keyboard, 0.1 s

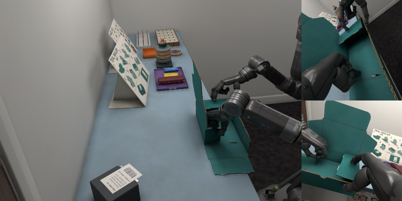R 275 629 1085, -33 87 -37, -94 -31 12, 74, tips 15 2 124, 24 91 125, 7 93 126, -10 40 66, -21 39 60. L 208 676 913, -11 99 -2, 32 1 -95, 0, tips 17 -37 105, 19 -51 108, 6 -46 61, -10 -42 56, -22 -42 51. Base. Camera 1617, -4 48 87, 100 8 0

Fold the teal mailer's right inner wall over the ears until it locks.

R> a1 r2 w1 i1 q1 l3 x12 index 0 -4 0 middle 0 -3 0
